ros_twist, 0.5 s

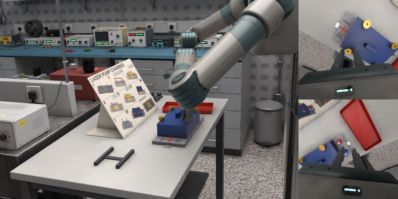R 385 -118 122, 0 0 -100, -76 -65 0, 33. L 383 132 90, 0 0 -100, 48 -88 0, 33. Base. Camera 282 1595 633, 17 -94 -29, -99 -16 -5

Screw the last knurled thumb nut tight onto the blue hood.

right_twist: {linear: {x: 0.000, y: 0.001, z: 0.000}, angular: {x: 0.00, y: 0.00, z: 0.00}}
right_gripper: {position: 0.033}
left_twist: {linear: {x: 0.001, y: 0.000, z: 0.000}, angular: {x: 0.00, y: 0.00, z: -2.20}}
left_gripper: {position: 0.018}
cmd_vel: {linear: {x: 0.000, y: 0.000}, angular: {z: 0.000}}
